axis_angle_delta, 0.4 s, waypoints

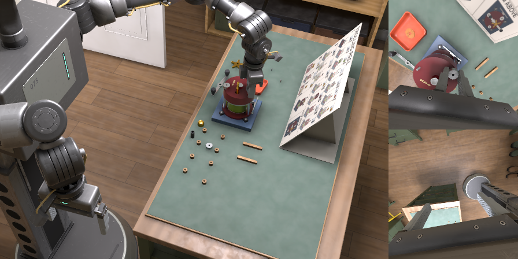R 440 -371 458, 0 0 -100, -99 -10 0, 110. L 595 440 159, 0 0 -100, 48 -88 0, 22. Base. Camera 868 -813 1418, -23 61 -76, 93 37 2

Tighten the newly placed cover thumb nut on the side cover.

right position: 0.1 0.1 0.0; rotation: 0.01 -0.11 0.99 0.6
left position: 0.0 0.0 0.0; rotation: 0.00 0.00 -1.00 56.1; gripper: 1.3
base: 0.0 0.0 0.0
